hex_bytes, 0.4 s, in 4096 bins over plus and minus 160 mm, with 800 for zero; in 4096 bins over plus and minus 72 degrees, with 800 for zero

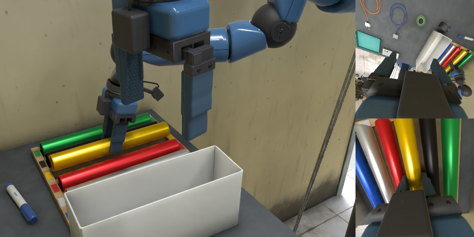R -154 540 813, -21 97 -13, -51 0 86, 37. L -18 220 401, 0 100 0, -68 0 73, 94. Camera 595, 0 50 86, 100 0 0

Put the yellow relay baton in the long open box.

91A66043D800800800B8D800801800800800800000
